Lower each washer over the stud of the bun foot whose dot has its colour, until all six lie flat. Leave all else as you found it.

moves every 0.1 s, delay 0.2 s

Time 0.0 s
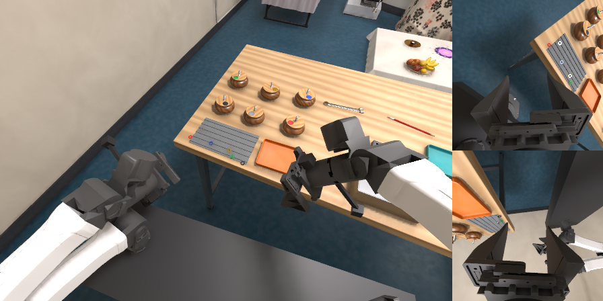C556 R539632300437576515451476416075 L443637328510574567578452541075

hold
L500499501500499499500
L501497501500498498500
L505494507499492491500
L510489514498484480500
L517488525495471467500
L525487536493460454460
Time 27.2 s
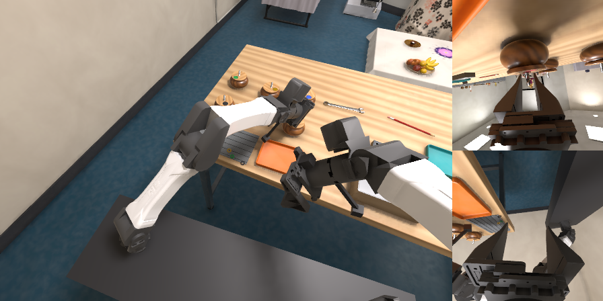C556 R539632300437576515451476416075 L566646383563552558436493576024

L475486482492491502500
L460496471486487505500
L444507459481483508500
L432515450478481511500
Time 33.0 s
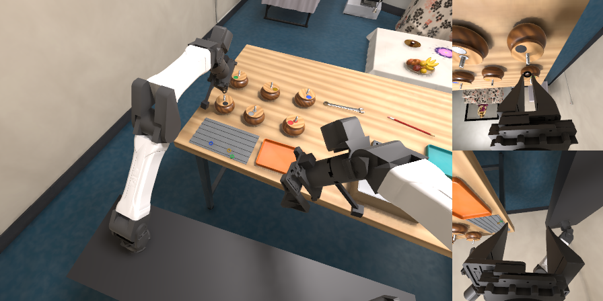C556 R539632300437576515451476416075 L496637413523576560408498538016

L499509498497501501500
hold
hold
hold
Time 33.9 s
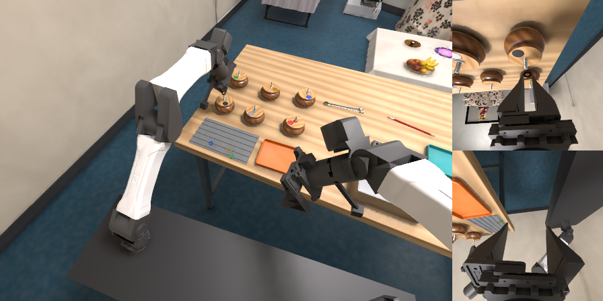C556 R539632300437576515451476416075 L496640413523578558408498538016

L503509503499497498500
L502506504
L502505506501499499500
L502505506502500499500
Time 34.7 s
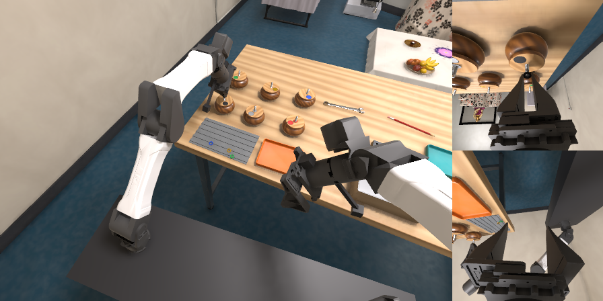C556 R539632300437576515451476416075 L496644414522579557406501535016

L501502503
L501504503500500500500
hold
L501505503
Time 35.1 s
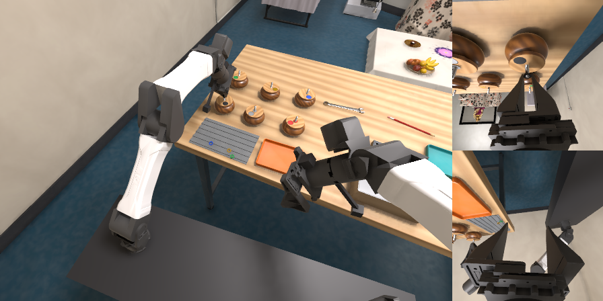C556 R539632300437576515451476416075 L496644414522579557406501535016

hold
hold
hold
hold
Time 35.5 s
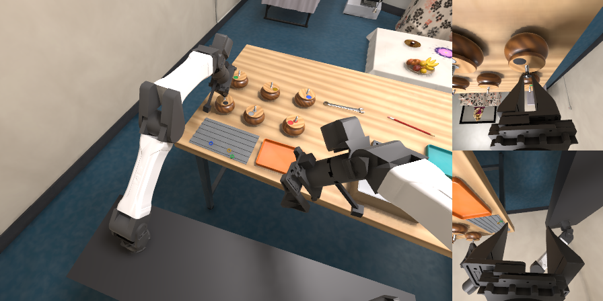C556 R539632300437576515451476416075 L497645415522579558406501535016

L500505500
L500507500499499500500
L500509501
L501509502499499500500
L501510503
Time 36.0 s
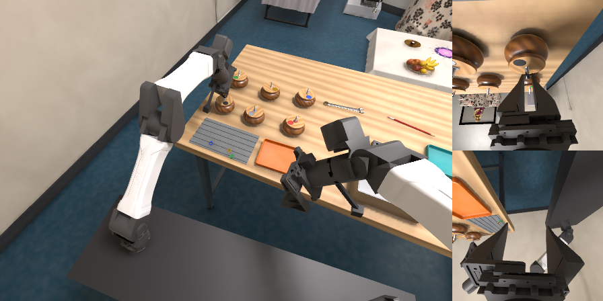C556 R539632300437576515451476416075 L496646414522579557406501535016

L501509503499499500508
L501506502
hold
hold
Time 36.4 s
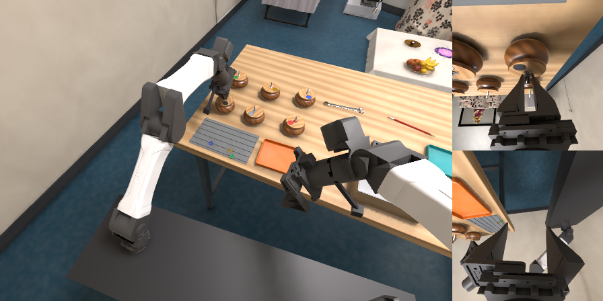C556 R539632300437576515451476416075 L497648415522580556406501535023

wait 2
L500496501501499499500
L500489501503500499500
L500482500504500498500
L501476498506499498500
L504472496508499497500
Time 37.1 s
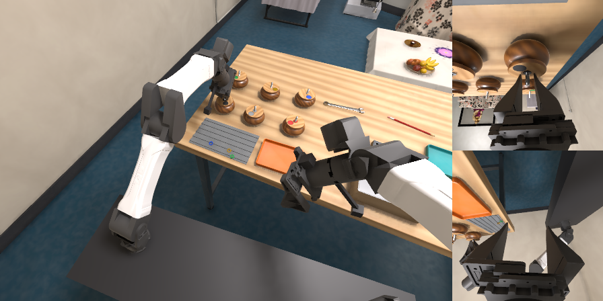C556 R539632300437576515451476416075 L497647414522580556406501535024

L505472492508498497500
L509474484508499497500
L512476475508499497500
L515480462507500497500
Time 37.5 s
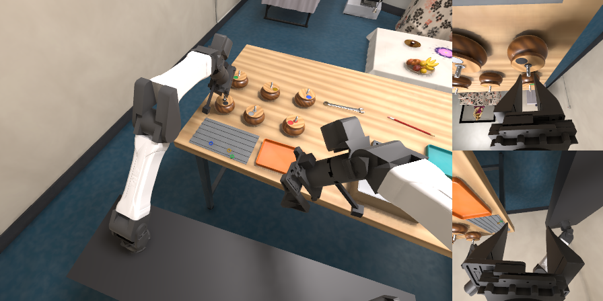C556 R539632300437576515451476416075 L497641410523577560406501535024

L517485450507500497500
L517493440507501497500
L516501433507501497500
L512511430507501497500
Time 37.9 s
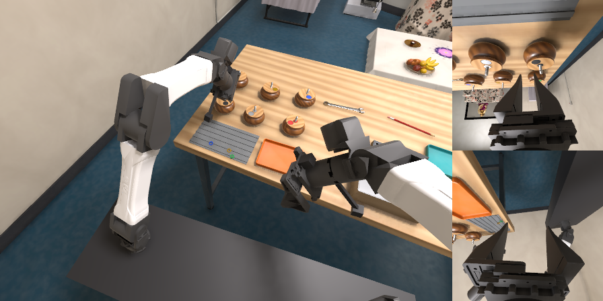C556 R539632300437576515451476416075 L501638397524576561407500537024

L508519431507501497500
L503527436506502498500
L499531444504502498500
L498531459503501499500
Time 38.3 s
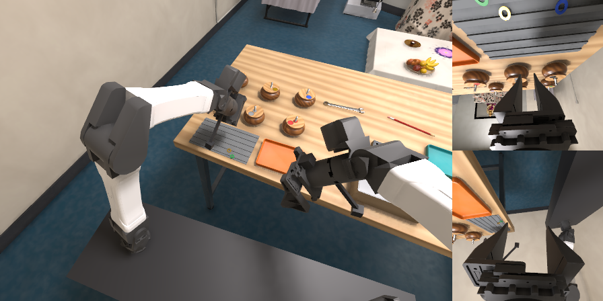C556 R539632300437576515451476416075 L504644371527575560409499542024

L499527475503500499500
L500519490503499499500
L501511500503498498500
hold
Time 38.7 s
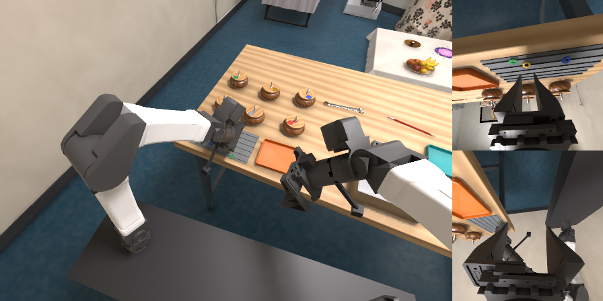C556 R539632300437576515451476416075 L502656355527577558411497545024

hold
hold
L502500503501499499500
hold
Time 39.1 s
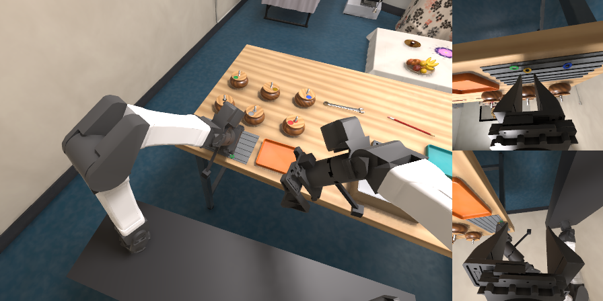C556 R539632300437576515451476416075 L502657356527576560410497544024

hold
L501502502501500500500
L501504502501502501500
L501506502501502502500
L500507503
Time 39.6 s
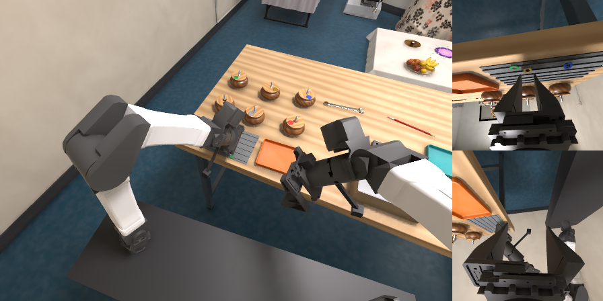C556 R539632300437576515451476416075 L502658356527576560410497544024

L500506503500502502500
L500505503
hold
hold
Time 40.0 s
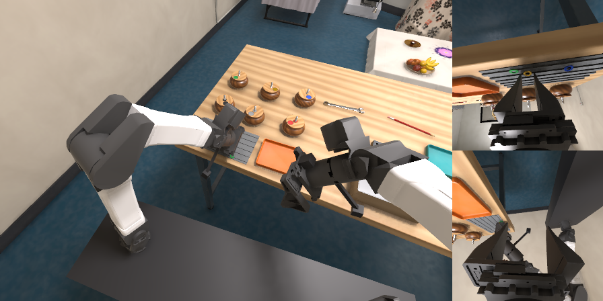C556 R539632300437576515451476416075 L502660356526576559411496545024

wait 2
L501502502501501501500
L501502502501501501497
hold
L500502502501501501497
hold
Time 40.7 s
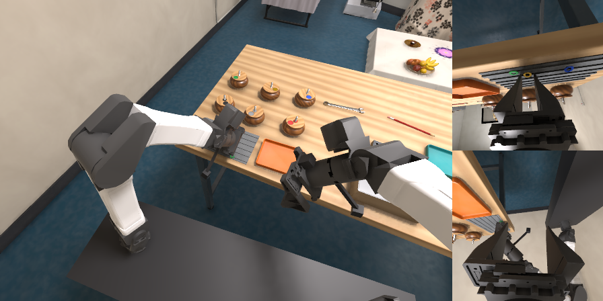C556 R539632300437576515451476416075 L502660356527577559412495546021

L499502502501500501497
hold
L499502502
hold
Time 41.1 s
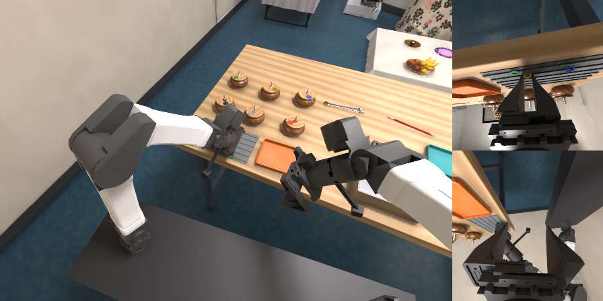C556 R539632300437576515451476416075 L502660356527577558412495547015

hold
L500500500500500500500
hold
hold
hold
L500500500
hold
hold
hold
L500500500500500500505
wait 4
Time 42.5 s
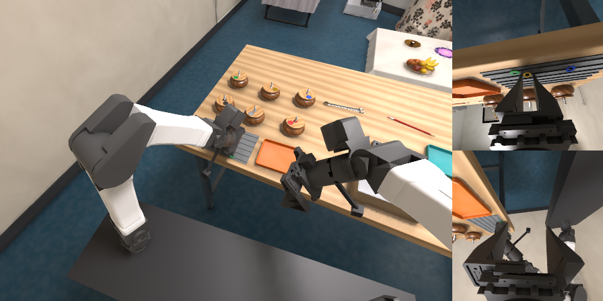C556 R539632300437576515451476416075 L503660356527576558412496547020

hold
L500502502500499500500
L500503503500498499497
hold
L501502502500498499497
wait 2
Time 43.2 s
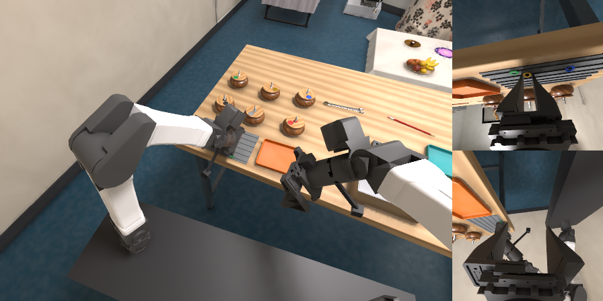C556 R539632300437576515451476416075 L502660357526577559411495546016

L500498501500499500500
L499494500500500500500
L499491499499501501500
L500487499497503502500
L504486503493506504500
L510485511489509505500
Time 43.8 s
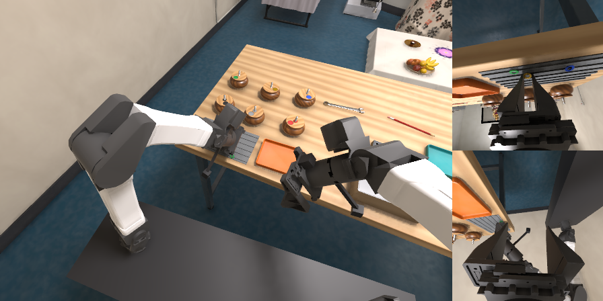C556 R539632300437576515451476416075 L502659357526576559411495546016

L519483525487511505500
L525482536487511504500
L529481544488511503500
L530483547490510502500
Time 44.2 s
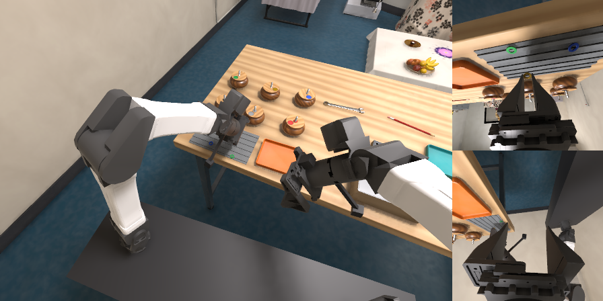C556 R539632300437576515451476416075 L507652363529578555413497550016

L526488541491509502500
L521494533492508502500
L515499523493507502500
L509504515494505502500
